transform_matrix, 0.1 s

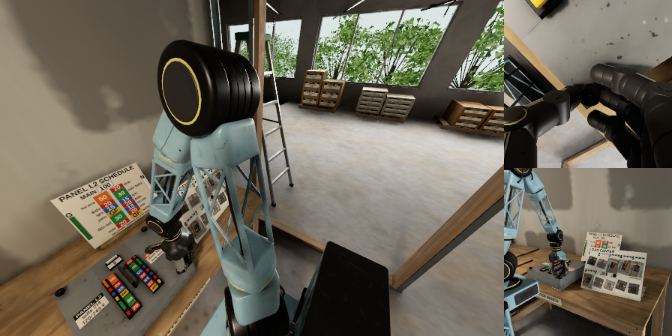R 421 -27 115, -1 0 -100, 76 -65 -1, 19, tips 0 -20 175, 30 11 175, 0 23 178, -30 11 175. Base. Camera -14 129 835, 44 -70 -56, -84 -53 0
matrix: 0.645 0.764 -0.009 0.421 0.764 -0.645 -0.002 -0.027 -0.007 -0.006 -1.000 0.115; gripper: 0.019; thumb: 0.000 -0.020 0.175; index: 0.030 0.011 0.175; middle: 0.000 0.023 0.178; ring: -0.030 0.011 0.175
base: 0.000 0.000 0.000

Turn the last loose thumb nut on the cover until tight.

matrix: 0.904 0.428 0.002 0.425 0.428 -0.904 -0.003 -0.026 0.001 0.004 -1.000 0.116; gripper: 0.004; thumb: 0.000 -0.007 0.170; middle: 0.000 0.013 0.175
